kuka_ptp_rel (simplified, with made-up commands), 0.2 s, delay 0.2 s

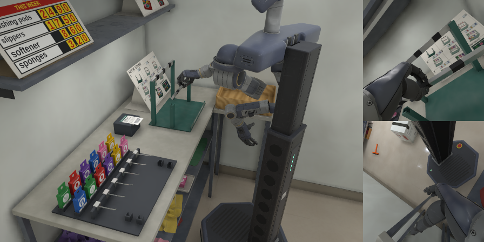R joints -18 -16 -14 89 -15 -109 -73, 147 -230 -22, -10 -90 -43, -49 42 -76, 96, tips 15 -12 123, 21 106 124, 4 106 125, -13 107 122, -28 104 102. L joints -82 61 78 66 -115 -51 66, 566 -60 214, 39 23 -89, -81 -37 -45, 7, tips 15 -36 124, 24 -58 125, 6 -58 125, -10 -43 56, -22 -42 51. Torso joints 673. Base. Camera -536 1167 944, 58 -64 -51, -74 -68 1

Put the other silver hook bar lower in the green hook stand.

L: PTP_REL {A1 0.48, A2 -0.16, A3 -0.51, A4 -0.99, A5 -0.32, A6 -0.11, A7 0.76}
L: GRIP(0.0)
